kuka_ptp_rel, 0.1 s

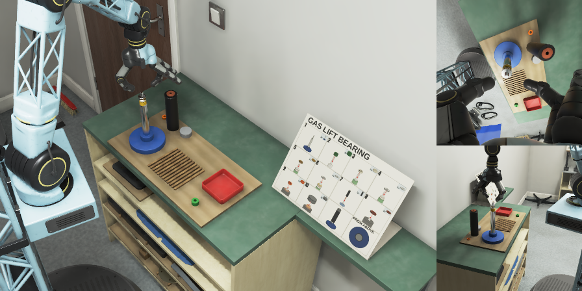R joints -23 13 14 121 -5 46 47, 482 299 1080, 0 0 -100, 99 -12 0, 56, tips 0 -40 164, 30 124 157, 0 39 166, -30 124 157. Torso joints 528. Camera 26 -1191 2269, 33 64 -69, 89 -45 0

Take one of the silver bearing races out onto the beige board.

PTP_REL {A1 0.08, A2 0.00, A3 0.03, A4 0.12, A5 0.23, A6 -0.19, A7 -0.09}
GRIP(56.3)
